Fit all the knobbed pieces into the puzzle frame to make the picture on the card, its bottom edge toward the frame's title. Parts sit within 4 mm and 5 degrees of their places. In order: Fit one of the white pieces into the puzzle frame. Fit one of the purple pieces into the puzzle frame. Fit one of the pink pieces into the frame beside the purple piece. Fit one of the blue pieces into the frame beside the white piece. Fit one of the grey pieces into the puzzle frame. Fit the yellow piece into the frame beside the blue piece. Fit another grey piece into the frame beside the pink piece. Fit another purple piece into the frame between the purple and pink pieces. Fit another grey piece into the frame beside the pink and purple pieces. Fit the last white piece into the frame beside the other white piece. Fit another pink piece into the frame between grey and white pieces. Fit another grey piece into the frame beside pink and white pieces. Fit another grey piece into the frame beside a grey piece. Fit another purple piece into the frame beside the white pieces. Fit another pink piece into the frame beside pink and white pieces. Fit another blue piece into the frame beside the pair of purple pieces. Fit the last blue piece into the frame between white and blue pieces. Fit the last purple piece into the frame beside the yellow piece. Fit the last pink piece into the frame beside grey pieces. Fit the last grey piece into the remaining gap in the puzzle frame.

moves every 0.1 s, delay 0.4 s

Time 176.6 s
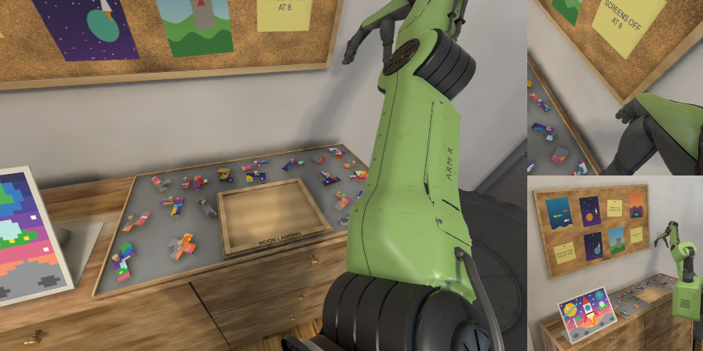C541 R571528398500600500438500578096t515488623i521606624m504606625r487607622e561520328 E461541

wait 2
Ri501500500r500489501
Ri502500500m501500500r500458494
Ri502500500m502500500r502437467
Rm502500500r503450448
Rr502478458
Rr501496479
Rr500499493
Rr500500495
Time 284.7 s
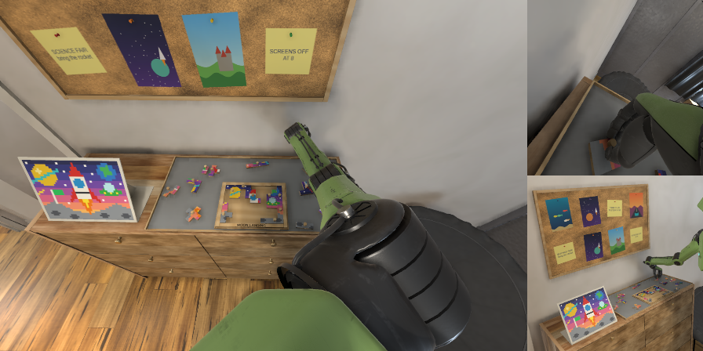C552 R557670391499600501598501482013t515533624i524561625m506561625r490540566e546607324 E460552

Rt500503499i499499499m500500499r500500498
Rr500500497
Rt501503499
Rr500501498
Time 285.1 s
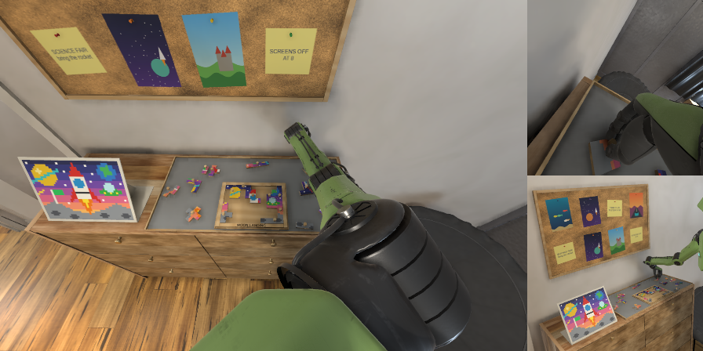C552 R557670391499600501598501482005t515536625i524556626m507557626r490540566e546607324 E460552

hold
R500499500
R500491500
R499481500499500498500
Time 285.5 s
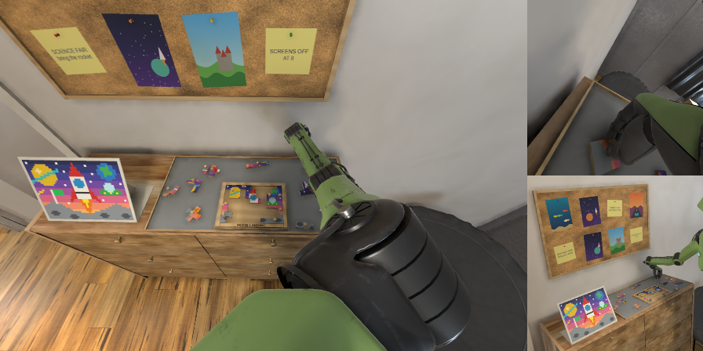C552 R557670391499600501598501482005t515537624i524557626m507557625r490540564e546607324 E460552

R499475500
R499476499499498498500
R493485496499490499500
R487496492499481499500
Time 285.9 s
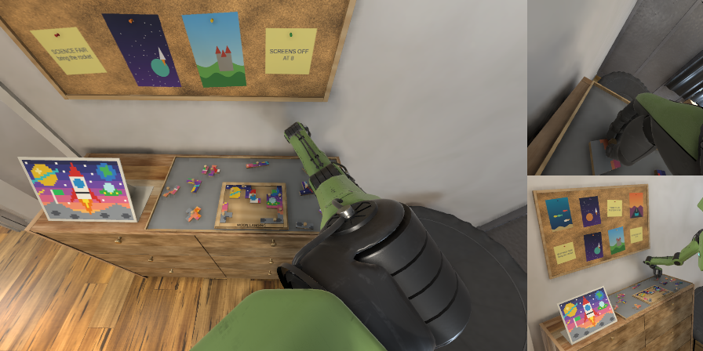C552 R557668391499600500598501482005t515537624i524557626m507557625r490541563e546607324 E460552

R483501487499474499500
R481500483500471498500
R482500478502469498500
R484500474503469497500
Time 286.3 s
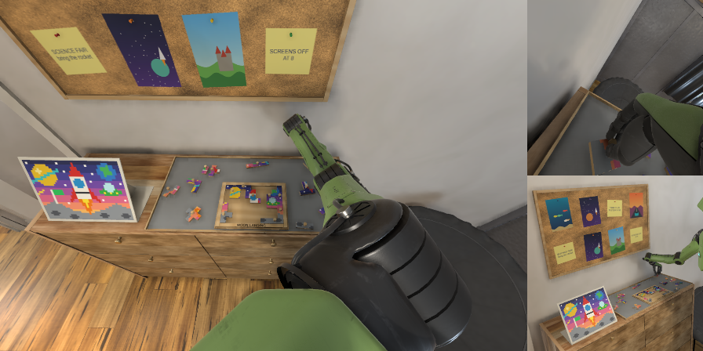C552 R556659391502600499599498488005t515537624i524557626m507557625r490541563e549607323 E460552

R485500470504469498500
R487499467504469498500
R488499465503469498500
R489499464503469498500
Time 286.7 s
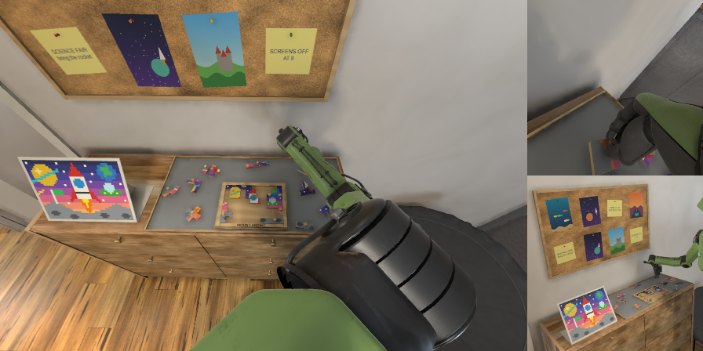C552 R549660384505600501595495530005t515537624i524557626m507557625r490541563e559614311 E460552

R490500464501469499500
R491500464500469498500
R491500466498469498500
R491500469497469497500t499502500
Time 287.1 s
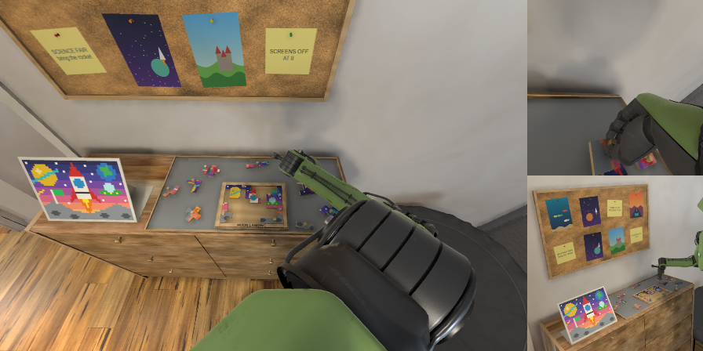C552 R544659370507599510572488569005t515537624i524557626m507557625r490541563e577613297 E460552

R490500473496470497500
R490501476495470496500
R491502478494470495500
R491502479493470494500
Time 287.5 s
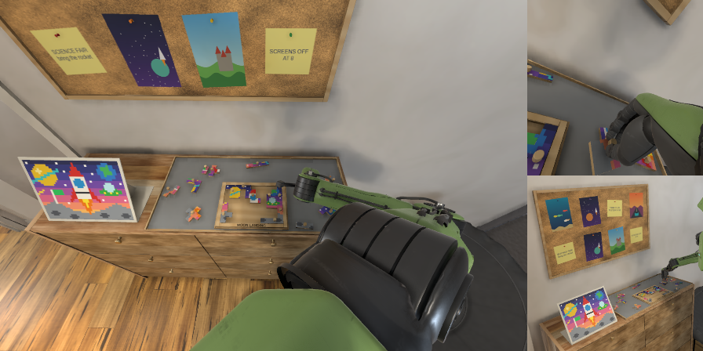C552 R540658355505599513533486594005t515537624i524557626m507557625r490541563e594599291 E460552

R491502482493470493500
R490502484493471493500
R491502488493476494500
R493502491495482495500
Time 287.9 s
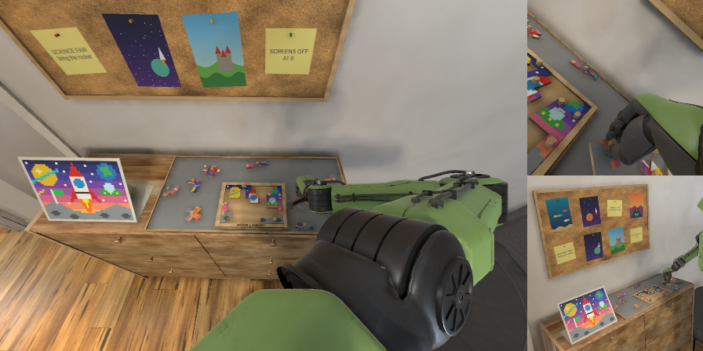C552 R536658344506599508488492599006t514537625i524557626m507557625r490541563e601580298 E460552

R497502495497491497500t501502499
hold
hold
R500499500500500500500
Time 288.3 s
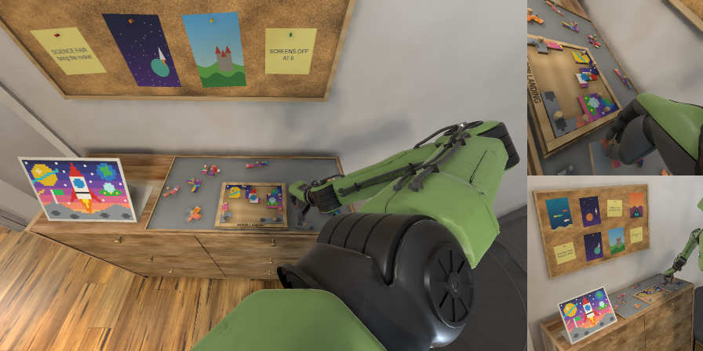C552 R532659337514599503449505586006t514537625i524557626m507557625r490541563e596562314 E460552

hold
hold
B500500501
R500500500 B500500510
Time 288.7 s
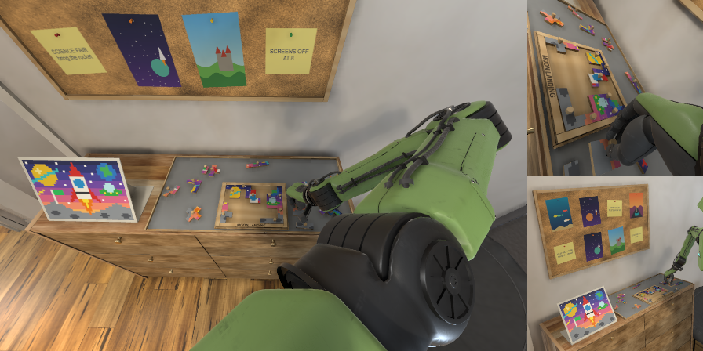C552 R532659336516599501442508581006t515536624i524557626m507557625r490541563e593559318 E460552

B500500528
B500500546
R497500501 B500500556
B500500556
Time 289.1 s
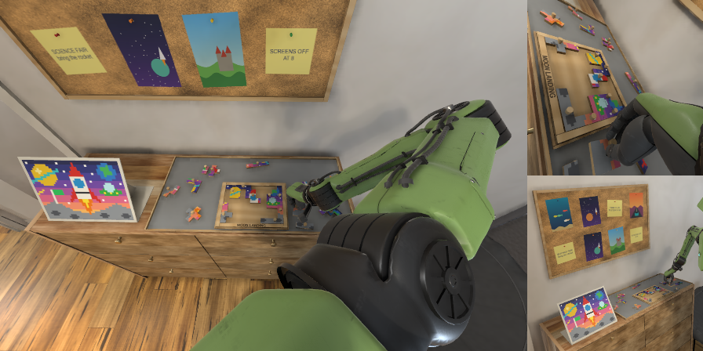C552 R532659336517599501442509581006t515536624i524557626m507557625r490541563e593558318 E460552

B500500548
B500500533
hold
R502500499
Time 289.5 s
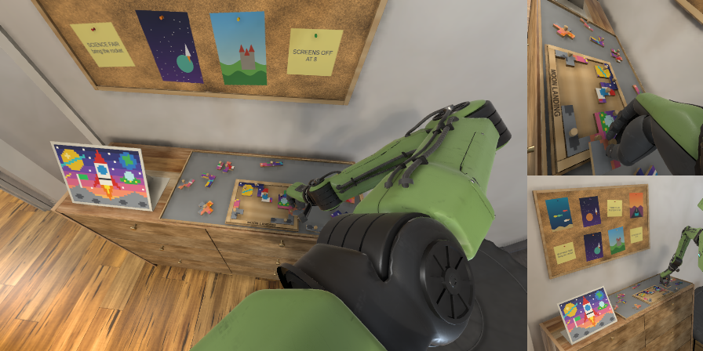C552 R531659336516599501442508581006t515536624i524557626m507557625r490541563e592558318 E460552

hold
R500500500
hold
hold
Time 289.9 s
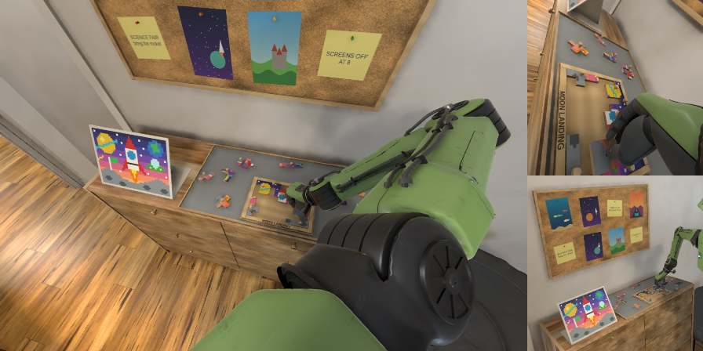C552 R532659336516599501442509581006t515536624i524557626m507557625r490541563e593558318 E460552

hold
hold
R499505499498499503500
R498510499496499506500
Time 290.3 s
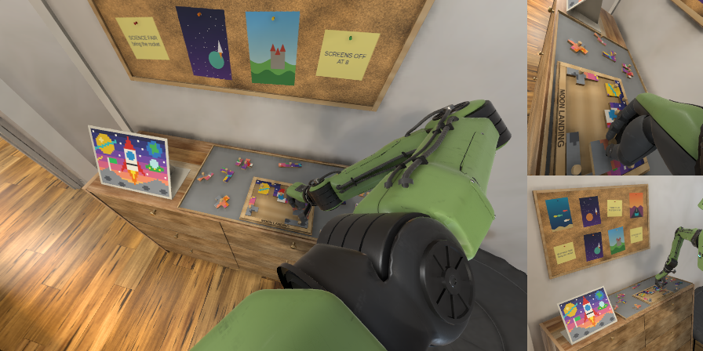C552 R532659336516599501442509581006t515536624i524557626m507557625r490541563e592558318 E460552

R500512500496499508500
R502513501497500508500
R502511500499500507500
R501508499500500505500
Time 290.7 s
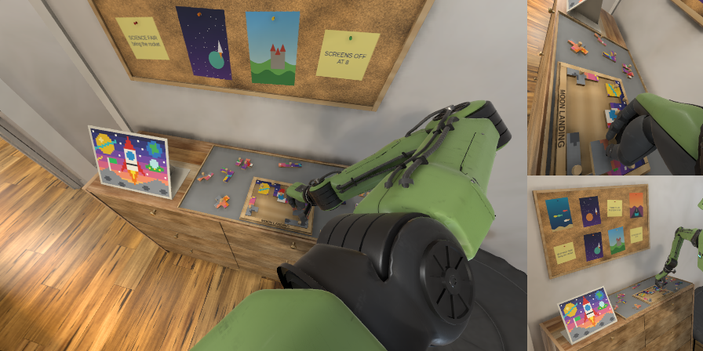C552 R532660336515599500441509580006t515536624i524557626m507557625r490541563e593559317 E460552

R500504499501500503500
hold
hold
hold
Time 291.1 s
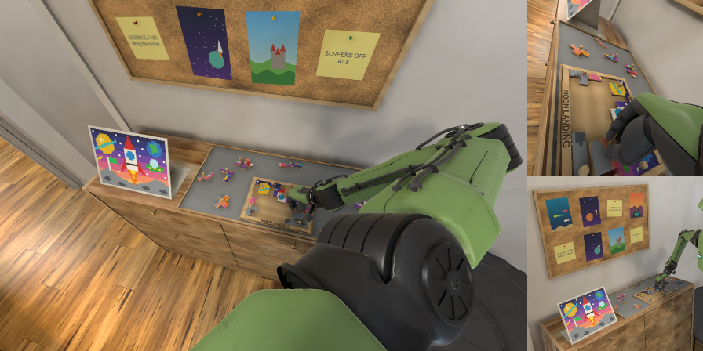C552 R531665335504600496440506580006t515536624i524557626m507557625r490541563e598565310 E460552

R500499501
R500500501
R500502500500500501500
R500504499501500501500
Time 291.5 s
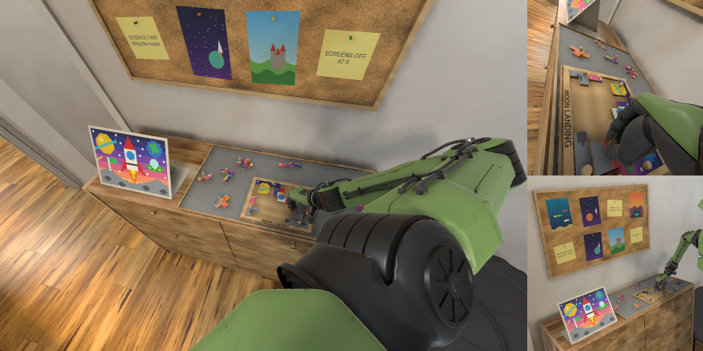C552 R531666335502600497440503580006t515536624i524557626m507557625r490541563e600569306 E460552

R501504499501500501500
R502504499
R501503500500500501500
R500503500
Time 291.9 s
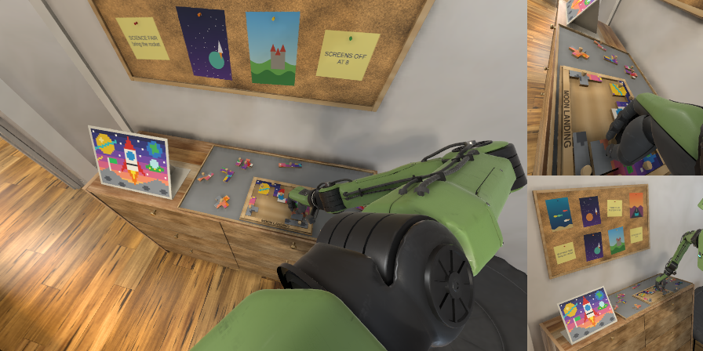C552 R531667336500600497440502580006t515536624i524557626m507557625r490541563e601569305 E460552

R500502500
hold
hold
Rt500501500i500499500
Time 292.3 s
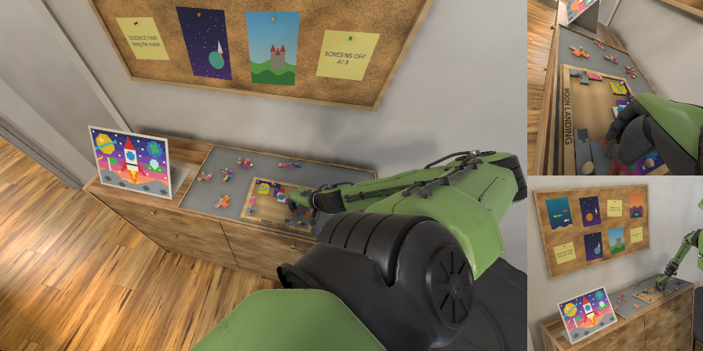C552 R532668336499600498440501580006t515536624i524557626m507557625r490541563e602572301 E460552

Rt500499500i500499500m500499500
Rt500498500i500502500m500502500
Rt500497500i500503500m500503500
Rm500503500
Rt500499500i500503500
Rr500500502
Ri500501500r500499502
R499493500500500496500t500499500r500499502
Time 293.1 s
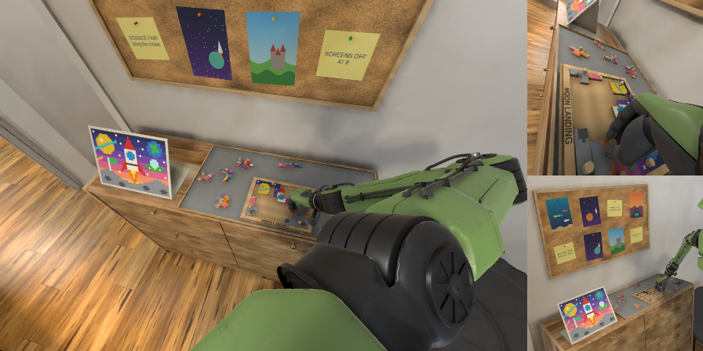C552 R532669335499600498440501580009t515535624i524558626m507559625r490541563e602573301 E460552

R498482501500500490500r500500502
R496479507500498488500t500497500i500502500m500503500r500500501
R494488524499493492500
R495497538498489497500
R498500545497487499500
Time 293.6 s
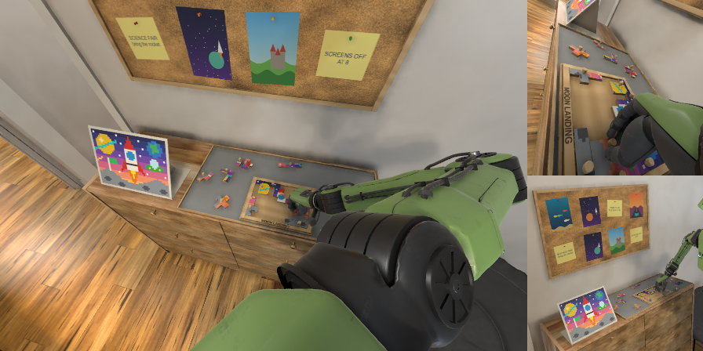C552 R532668336501600498440502580012t515533624i524561626m507560625r490540565e601572303 E460552

R503499544497486500500
R509499539497487500500
R516499533496488500500
R524500527496489500500
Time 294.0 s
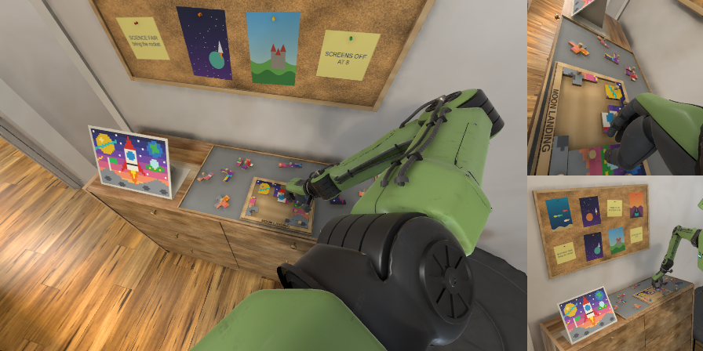C552 R531662344512599498433510574017t515531624i524563626m507563625r490540566e588554323 E460552

R531501521497490501500
R539501515497490503500
R545501510498490504500
R549500504499491505500
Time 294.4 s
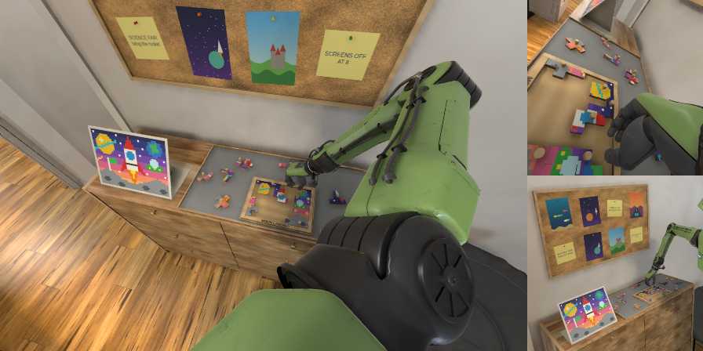C552 R535662361513599495420514559018t514531624i524563626m507563625r490540566e579548330 E460552

R552500498499492506500
R554500491500493506500
R555500485500494506500
R554500480499495506500
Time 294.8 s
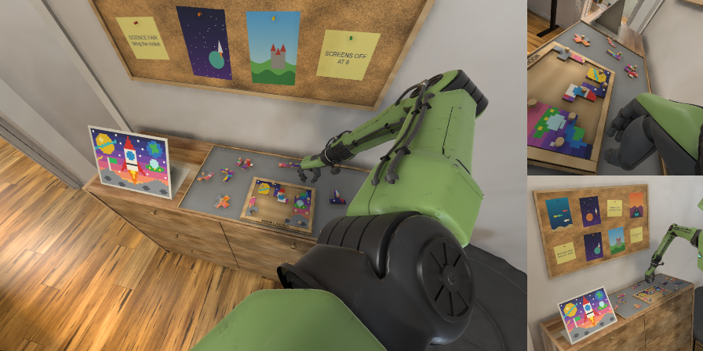C552 R551663368511599492412513546018t514531624i524563626m507563625r490540566e583551327 E460552

R553500475499497506500
R551500470499498506500
R545499468499499505500
R535499472499500503500
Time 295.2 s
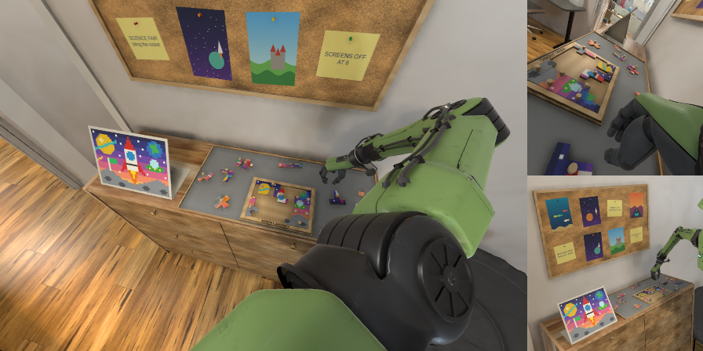C552 R573663366502600493407504536018t514531624i524563626m507563625r490540566e593559318 E460552

R523498479499500502500
R510499490
hold
hold
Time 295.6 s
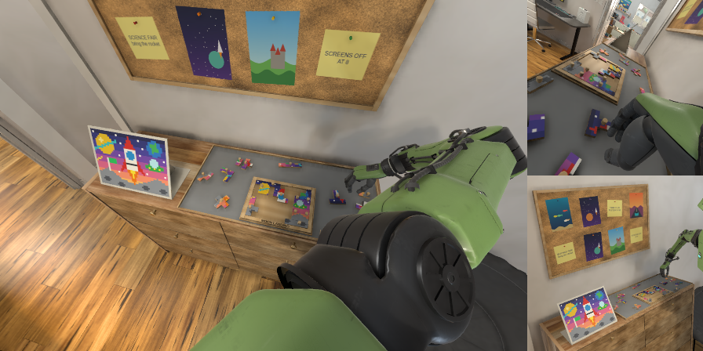C552 R595662354493599492406496532018t514531624i524563626m507563625r490540566e600566308 E460552

hold
R500499499
hold
B493500504
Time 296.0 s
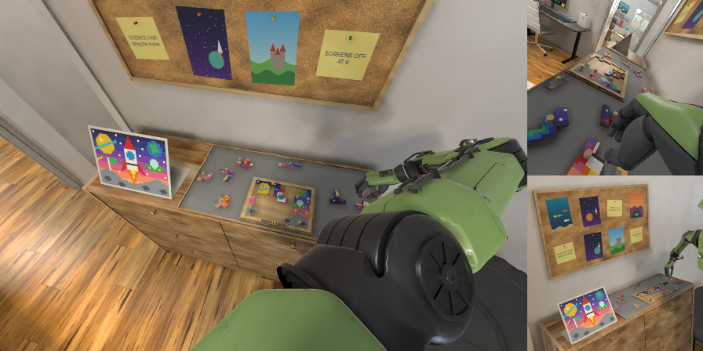C552 R601662348491599491406494532018t514530624i524563626m507563625r490540566e601567305 E460552

B478500513
B464499523
R502499496 B457499528
B461499524
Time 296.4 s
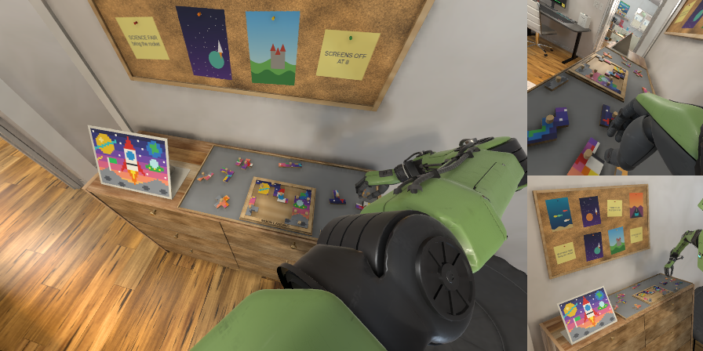C552 R601662348491599491406494532018t514530624i524563626m507563625r490540566e601567305 E460552

B472500516
hold
hold
hold
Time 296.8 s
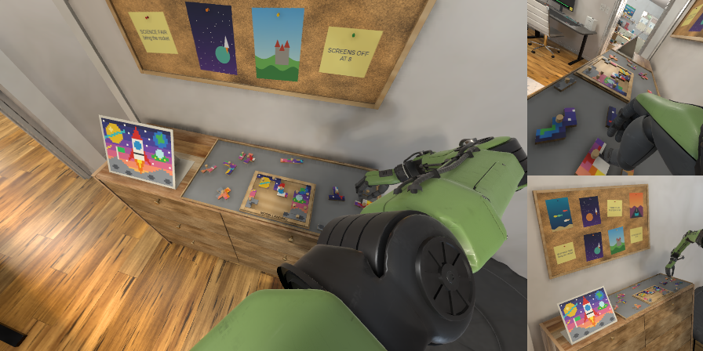C552 R601662348491599491406494532018t514530624i524563626m507563625r490540566e602567305 E460552

R499499500
hold
hold
hold
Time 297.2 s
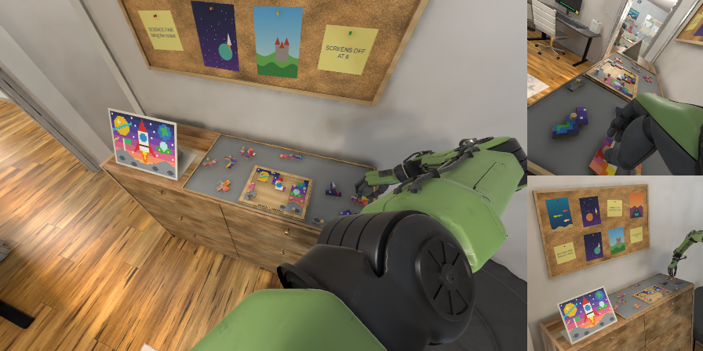C552 R600662349491599491406494532018t514530624i524563626m507563625r490540566e601567305 E460552

hold
hold
hold
R500506498502500498500
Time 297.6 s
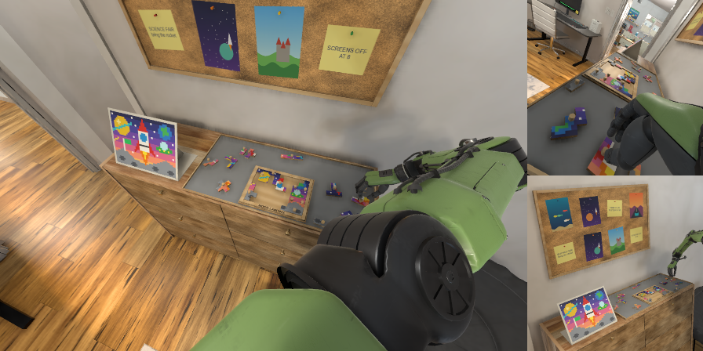C552 R601662349491599491406494532018t514530624i524563626m507563625r490540566e601567305 E460552

R499513498504499496500
R498515499504499495500
R498513500504500495500t501502500i500498500m500498500
R499510499503500497500t501503499i500497499m500499499r500500499
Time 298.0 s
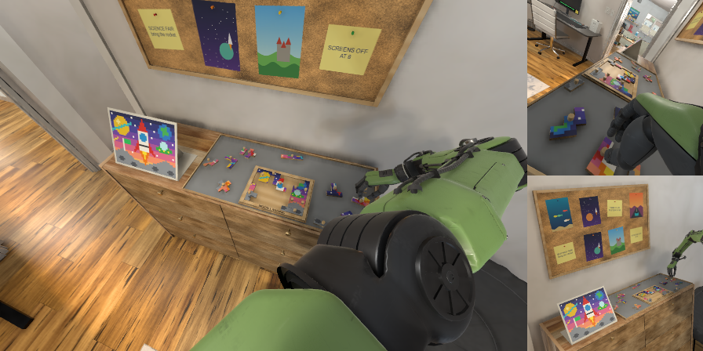C552 R601662348491599491406494532018t514530624i524563626m507563625r490540566e602567304 E460552

R500507499503500498500t500503500i500496499m500497500r500500501
R500504500t500504501i500494500m500496501r500500501
Rt500503501i500496501m500496501
Rt500504500i500496500m500495500
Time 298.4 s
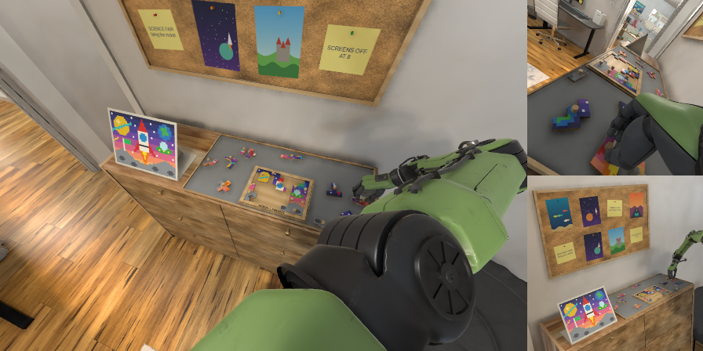C552 R600668348497600497405499531017t515531624i524563626m507563625r490540566e602568303 E460552

Rt500506500i500494500m500494500
Rt500501500i500498500m500494500
Rt500504499i499498499m500499499r500500499
R500499500r500500498
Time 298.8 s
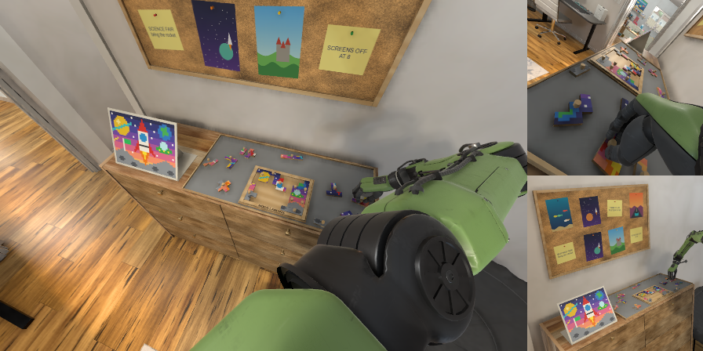C552 R600670348499600499405499532008t515535625i524557626m507559626r490540566e602568303 E460552

R501491500497500503500r500500497
R501481501493500506500
R500474501492500508500
R498474503492500508500
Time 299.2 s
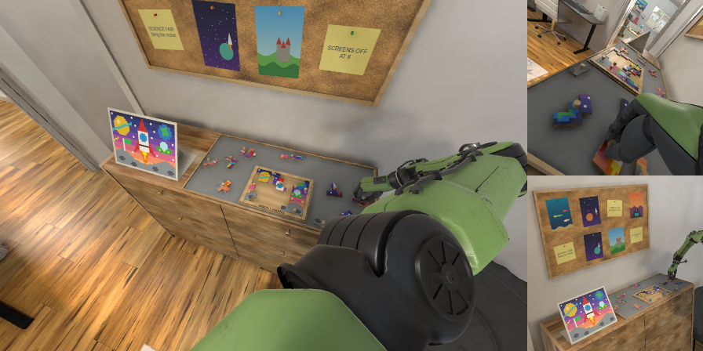C552 R600670348499600499405499532005t515535625i524555626m507555626r490540566e602568303 E460552

R487484514496501504500
R474495527500503499500
R462501535502505496500
R455501539503507495500
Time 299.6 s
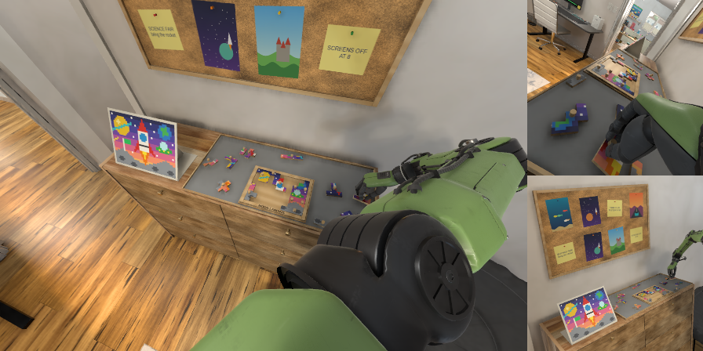C552 R601663348492599492405495532005t515536625i524556626m507557626r490540563e601567305 E460552

R451501537503508496500
R449501533504510496500
R449502527505512497500
R449500522505513498500
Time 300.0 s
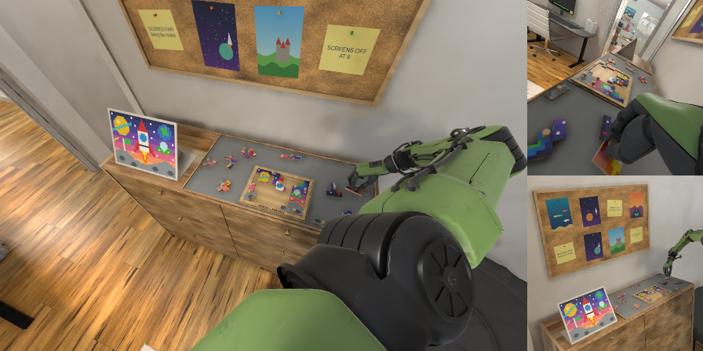C552 R591659358491599490407495536005t515536625i524556626m507557626r490540563e598564310 E460552

R452501515505514499500
R455500509506514500500
R459500503507515502500
R463499497507516503500
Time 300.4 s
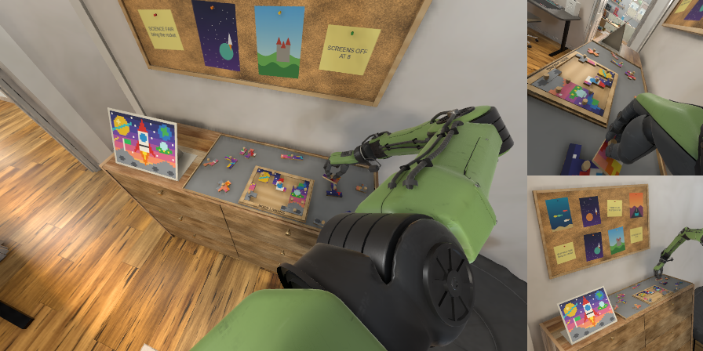C552 R570660372496600495413498548005t515536625i524556626m507557626r490540563e594560317 E460552

R466499492507518503500
R468498487508519504500
R470498482508522504500
R473498479507524504500
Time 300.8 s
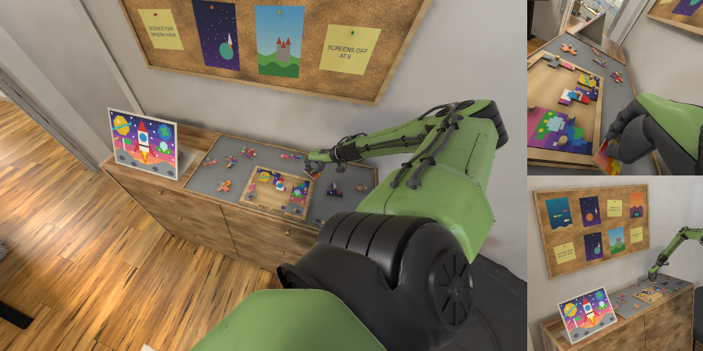C552 R550660377496600504425494565005t515536625i524556626m507557626r490540563e593559318 E460552

R475499479505525504500
R476500482503524503500
R475501486500522502500
R473501490496521501500
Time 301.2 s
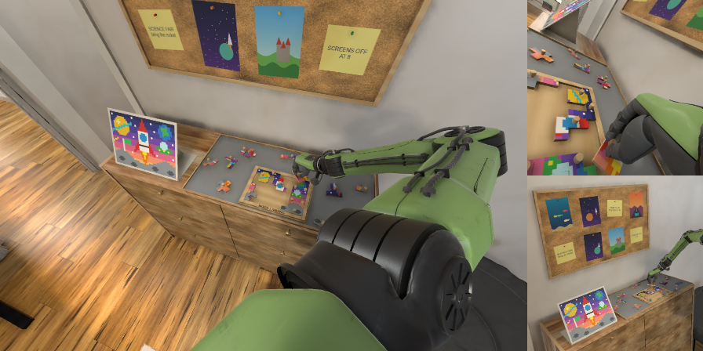C552 R536659373494599516447483583005t515536625i524556626m507557626r490540563e597569310 E460552

R470502492492521500500
R468502494488520500500
R470502495487516500500
R475504496488512500500
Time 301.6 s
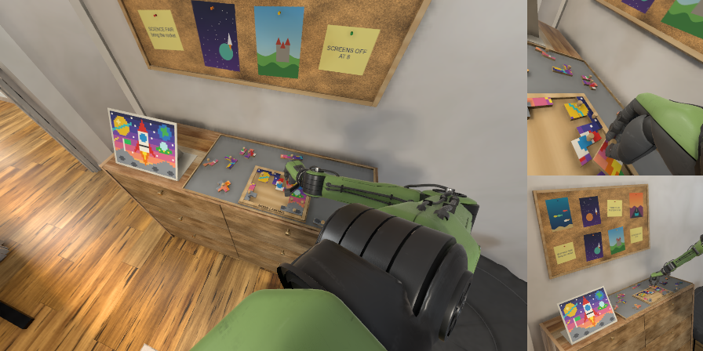C552 R526659365496597522480477595005t515536625i524556626m507557626r490540563e594598293 E460552

R486513498491506501500
R496521499496502501500
R501516500499500501500
Rt501504498m499498499r500501499
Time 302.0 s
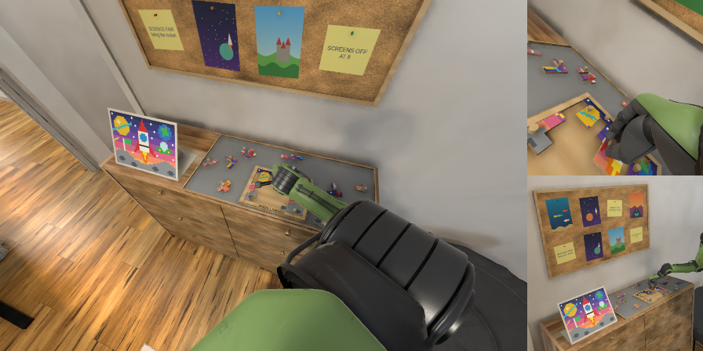C552 R513659362500600508508492599005t515536625i524556626m507557626r490540563e570622288 E460552

R500501500
hold
R500500500500501500500
R501503500
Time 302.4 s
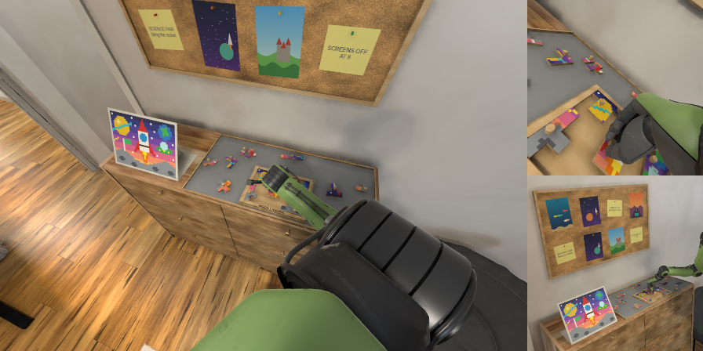C552 R509666361499600499513501599005t515536625i524556626m507557626r490540563e562627287 E460552

R501506500499501501500
R501507500
R501504501
R501503501500500500500
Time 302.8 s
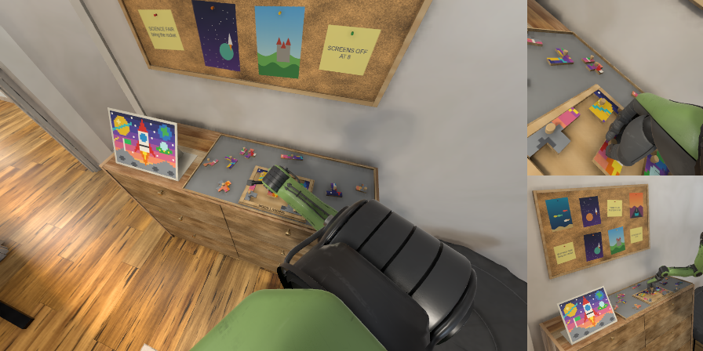C552 R510666361499600499513501599005t515537624i524556626m506557625r490541563e563627287 E460552

R501502501
R501502500
hold
hold
